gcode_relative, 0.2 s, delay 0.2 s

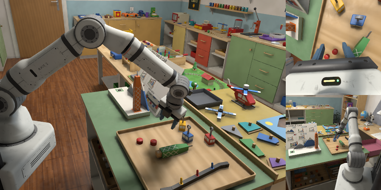R 300 -579 112, 34 16 -93, -46 -83 -31, 56. Base. Camera -596 -619 668, 89 16 -43, 19 -98 4

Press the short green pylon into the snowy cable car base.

G91 G1 X-23.8 Y-14.2 Z-18.2 A1.4 B11.6 C-8.6 S55.6
